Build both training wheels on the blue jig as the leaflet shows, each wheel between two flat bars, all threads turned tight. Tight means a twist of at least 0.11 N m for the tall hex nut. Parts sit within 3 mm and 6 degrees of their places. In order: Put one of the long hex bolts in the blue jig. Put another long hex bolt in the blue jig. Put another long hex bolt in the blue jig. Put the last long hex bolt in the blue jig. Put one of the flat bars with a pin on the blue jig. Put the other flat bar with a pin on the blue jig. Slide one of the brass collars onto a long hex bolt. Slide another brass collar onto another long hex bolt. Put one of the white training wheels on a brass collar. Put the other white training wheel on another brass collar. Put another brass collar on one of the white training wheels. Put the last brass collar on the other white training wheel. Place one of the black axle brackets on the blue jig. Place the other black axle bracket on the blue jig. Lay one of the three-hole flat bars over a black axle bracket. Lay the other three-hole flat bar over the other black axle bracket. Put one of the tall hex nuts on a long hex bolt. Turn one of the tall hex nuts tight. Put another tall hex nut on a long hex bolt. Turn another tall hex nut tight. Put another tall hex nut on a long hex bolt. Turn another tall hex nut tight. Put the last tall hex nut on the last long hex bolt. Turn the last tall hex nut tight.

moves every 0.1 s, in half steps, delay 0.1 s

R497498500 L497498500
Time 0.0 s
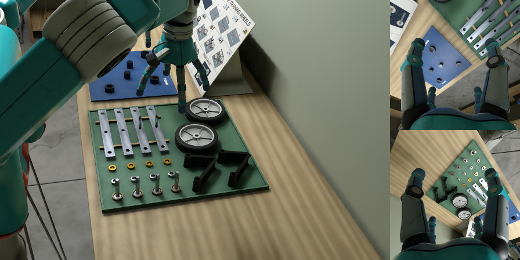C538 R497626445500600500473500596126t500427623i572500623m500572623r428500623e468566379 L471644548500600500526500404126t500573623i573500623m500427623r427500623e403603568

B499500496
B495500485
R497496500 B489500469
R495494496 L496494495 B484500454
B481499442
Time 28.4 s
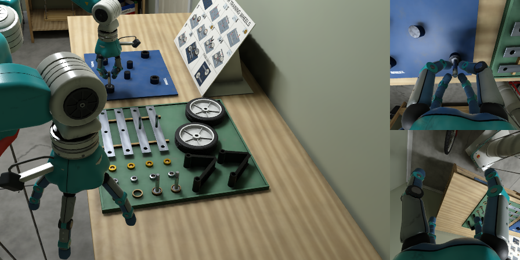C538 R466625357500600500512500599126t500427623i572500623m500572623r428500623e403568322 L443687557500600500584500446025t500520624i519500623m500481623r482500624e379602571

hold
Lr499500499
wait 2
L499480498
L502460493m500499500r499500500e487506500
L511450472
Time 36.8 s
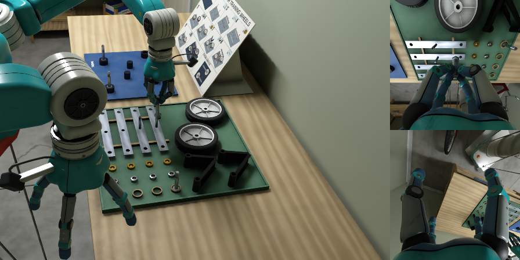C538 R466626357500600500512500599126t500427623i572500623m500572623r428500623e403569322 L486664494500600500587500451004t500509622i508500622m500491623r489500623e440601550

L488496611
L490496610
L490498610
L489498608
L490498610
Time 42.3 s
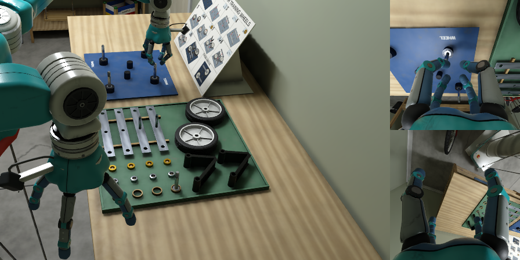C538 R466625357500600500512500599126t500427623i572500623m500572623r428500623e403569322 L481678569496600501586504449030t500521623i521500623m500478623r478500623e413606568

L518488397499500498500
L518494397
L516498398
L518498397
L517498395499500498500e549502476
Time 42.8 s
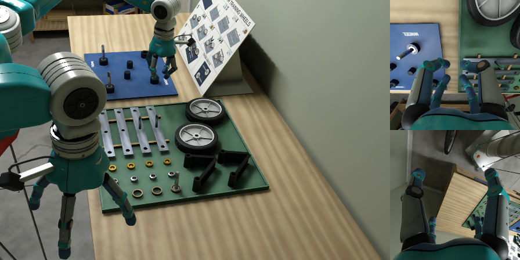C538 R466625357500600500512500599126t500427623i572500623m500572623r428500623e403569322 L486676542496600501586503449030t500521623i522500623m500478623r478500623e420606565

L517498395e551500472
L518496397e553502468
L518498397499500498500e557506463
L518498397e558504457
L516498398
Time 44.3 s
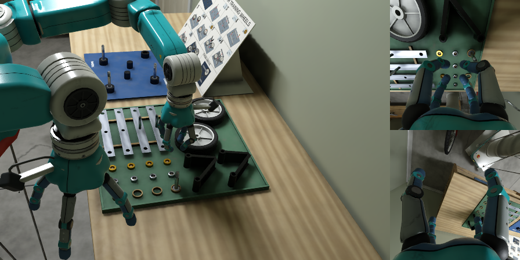C538 R466626357500600500512500599126t500427623i572500623m500572623r428500623e403569322 L500676458499600500586501450030t500521623i522500623m500478623r478500623e461612521

L508524447e513512450
L502528473
L500516490
hold
hold
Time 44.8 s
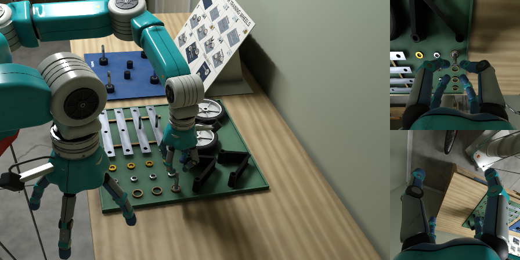C538 R466626357500600500512500599126t500427623i572500623m500572623r428500623e403569322 L502682448500600499586500450030t500521623i522500623m500478623r478500623e465615509

hold
hold
hold
hold
L500510503502500499500
L501522504
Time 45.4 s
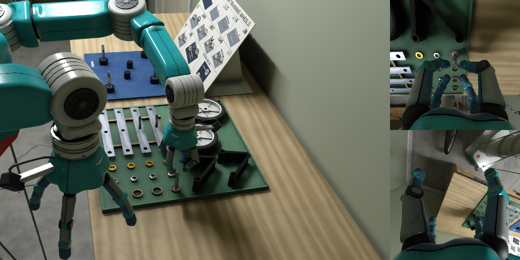C538 R466626357500600500512500599126t500427623i572500623m500572623r428500623e403569322 L502682448500600499586500450030t500521623i522500623m500478623r478500623e465615509

L500528503502500499500
L498526501
L497522500
L497516500
hold
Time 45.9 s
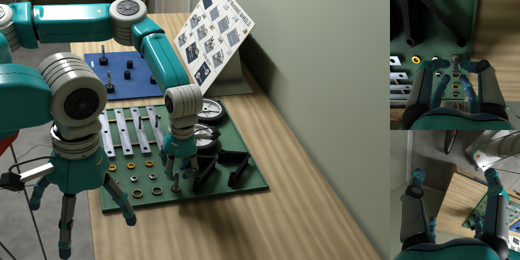C538 R466626357500600500512500599126t500427623i572500623m500572623r428500623e403569322 L503689448500600500587500450030t500521623i522500623m500478623r478500623e465619508

L498500501
Lt500496500i496500500m500504500r505500500
hold
Lt500496500i496500500m500504500r505500500
Lt500496500i495500500m500505500r506500500
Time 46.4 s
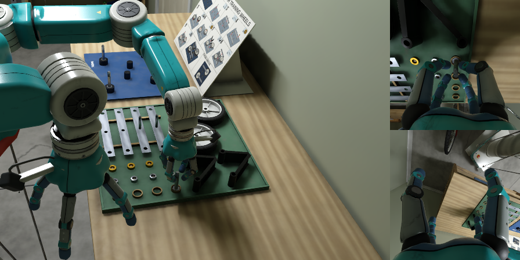C538 R466626357500600500512500599126t500427623i572500623m500572623r428500623e403569322 L503690448500600500586500450024t500518623i519500623m500481623r482500623e465620508

Lt500496500i495500500r506500500
Lt500496500i495500500m500505500r506500500
Lt500496500i495500500m500505500r506500499
Lt500496500i495500500m500505500r506500499
Lt500496500i495500500m500505500r506500500
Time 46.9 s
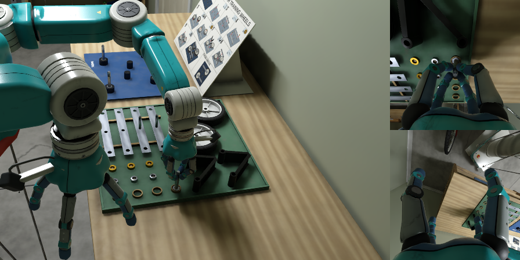C538 R466626357500600500512500599126t500427623i572500623m500572623r428500623e403569322 L503690448500600500586500450012t500512623i513500623m500487623r489500623e465620508

Lt500495500i495500500m500505500r505500500
Lt500501500i500500499m500505500r500500499
Lt500499499i497500498m500502499r504500498
Lt500495497i491500495m500506496r509500495
Lt500491495i486500493m500510493r514500493
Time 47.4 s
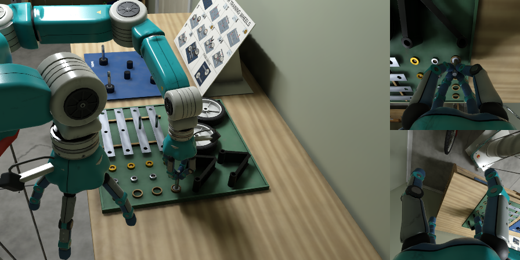C538 R466626357500600500512500599126t500427623i572500623m500572623r428500623e403569322 L503690448500600500586500450007t500511623i511500624m500491624r491500624e465619508

Lt500489495i484500492m500513493r516500492
Lt500490495m500512493r515500492
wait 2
L497484500
L497470500
L498450501
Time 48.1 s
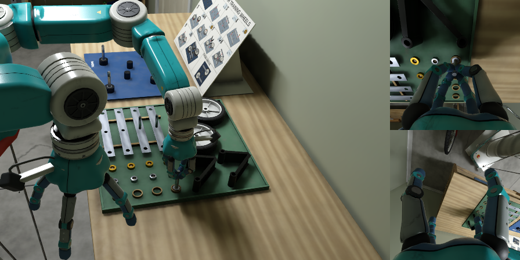C538 R466626357500600500512500599126t500427623i572500623m500572623r428500623e403569322 L502689448500600500586500450005t500510623i510500624m500492623r492500624e465619508

L498436501
L498430504
L495430514
L490438540
L485450571
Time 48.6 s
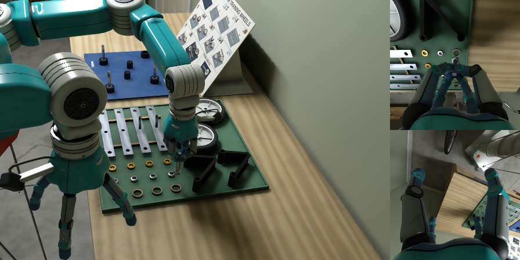C538 R466626357500600500512500599126t500427623i572500623m500572623r428500623e403569322 L502674449501600500586500450005t500510623i510500624m500492623r492500624e464611510

L479462593
L477472602
L476480605
L476486605
L476490608i485501492m501511494r514501492e446488578
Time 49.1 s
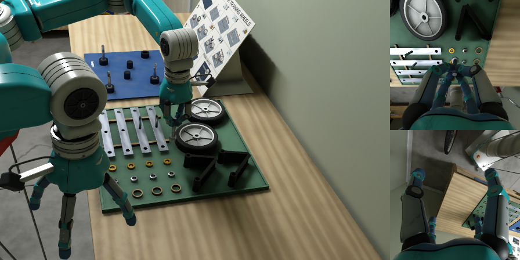C538 R466626357500600500512500599126t500427623i572500623m500572623r428500623e403569322 L497665473501600500586499450005t500510623i510500624m500492623r492500624e455606532

L476492608i485501492r514501492
L476492605500498500500i485501492r514501492
L476494605i485502492m501511494r514502492
L477496607i485502492m501511494r514502492
L477498607i485502492m501511494r514502492
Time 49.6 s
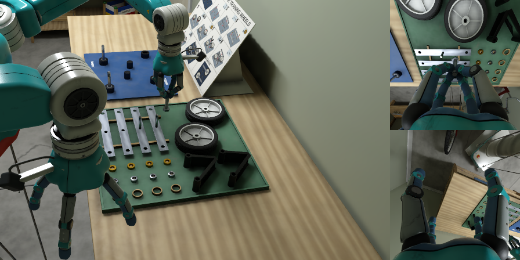C538 R466625357500600500512500599126t500427623i572500623m500572623r428500623e403569322 L492664502501600500587499451005t500510623i510500624m500492623r492500624e439604552

L477496607i485502492m501511494r514502492
L476496605i485502492m501511494r514502492
L475496606i485502492m501511494r514502492
L476496605i485502492m501511494r514502492
L477498607i485502492m501511494r514502492
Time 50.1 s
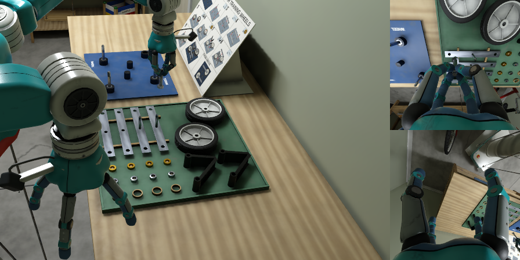C538 R466626357500600500512500599126t500427623i572500623m500572623r428500623e403569322 L486664530501600500587499451005t500510623i510500624m500492623r492500624e421604564

L477498607i485502492m501511494r514502492
L476496608503498500500i485502492m501511494r514502492
L476496605i485502491m501511494r514502491
L476496605i485502491m501511494r514502491
L476498608t500490494i485502491m501511494r514502492
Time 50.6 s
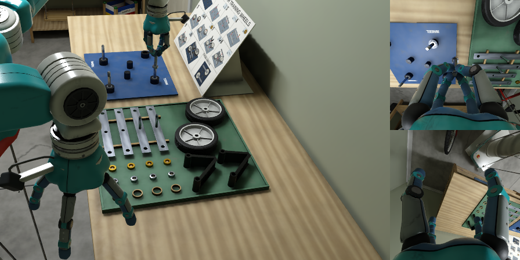C538 R466625357500600500512500599126t500427623i572500623m500572623r428500623e403569322 L480664559501600501587500451005t500510623i510500624m500492623r492500624e408603569

L476498608i485502491m501510494r514502492
L477498607i485502491m501510494r514502492
L477502607i485502492m501510494r514502492
L477504607i485502492m501511494r514502492
L478510604i485502492m501511494r514502492
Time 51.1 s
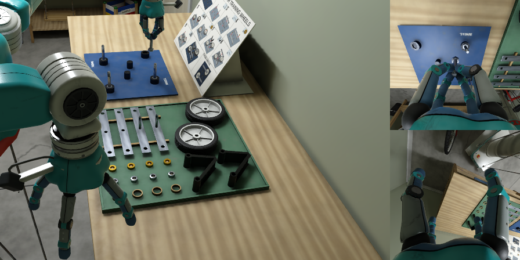C538 R466625357500600500512500599126t500427623i572500623m500572623r428500623e403569322 L474664588500600501587500451005t500509623i510500623m500491623r492500623e404603570

L477516602i485502492m501510495r514502492
L479524596i485502492m501510495r514502492
L481534584i485502491m501511494r514502492e547524492
L484546569i485502492m501511494r514502492
L490552553i485502492m501511494r514502492
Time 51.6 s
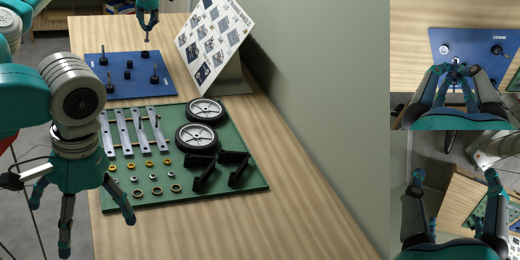C538 R466626357500600500512500599126t500427623i572500623m500572623r428500623e403569322 L469671614500600500587500451005t500509623i510500623m500491623r492500623e412608569

L491554532i485502492m501511494r514502492
L495544514i485502491m501511494r514502492
L498522504i485502491m501511494r514502492
Li485502491m501511494r514502492
L500498500i485502492m501511494r514502492
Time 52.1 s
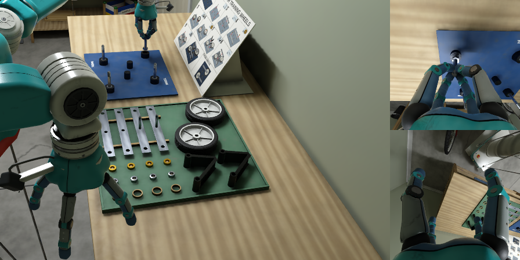C538 R466625357500600500512500599126t500427623i572500623m500572623r428500623e403569322 L467683621501600501587500451005t500509623i510500623m500491623r492500623e420616568

Li485502492m501511494r514502492
Li485502492m501511494r514502492
Li485502491m501511494r514503492
Li485502491m501511494r514503492
Li485503491m501511494r514503492
Li485503492m501510494r514503492
Li485503492m501510494r514503492
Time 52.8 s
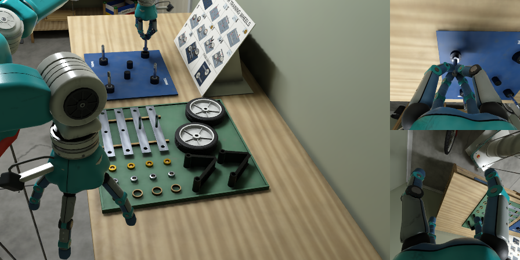C538 R466625357500600500512500599126t500427623i572500623m500572623r428500623e403569322 L467683621501600501587500451005t500509623i510500623m500491623r492500623e420616568

Li485503492m501510494r514503492
L496504498502502499500i485503491m501510494r514503492
L496512495505504496500i485503491m501510494r514503492
L498512497i485503492m501510495r514503493
L497510500i485503492m501510495r514503493
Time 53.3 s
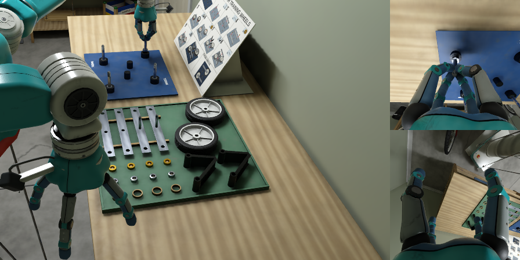C538 R466626357500600500512500599126t500427623i572500623m500572623r428500623e403569322 L467684621502600503587500450005t500509623i510500623m500491623r492500623e418615568

L499510498i485503492m501510495r514503493
L499510498i485503492m501510495r514503492
Li485503491m501510494r514503491
Li485503491m501510494r514503491
Li485503491m501510494r514503492
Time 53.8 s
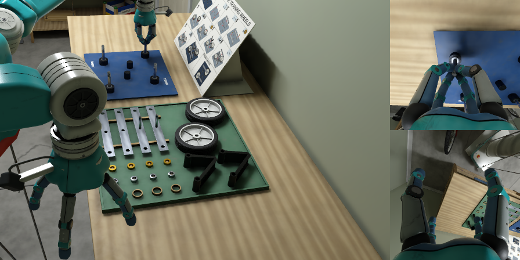C538 R466626357500600500512500599126t500427623i572500623m500572623r428500623e403569322 L467687621502600503587500450005t500509623i510500623m500491623r492500624e418615568

Li485503492m501510495r514503493
Lt500493496i488502494m501508496r510502494
Lt500498499i496501498m500503499r504501498
Lt500501500i501500500m500499500r499500500
Lt500502500i502500500m500498500r498500500
Lt500503500i503500500m500497500r497500500
Lt500504499i504500499m500496499r496500499
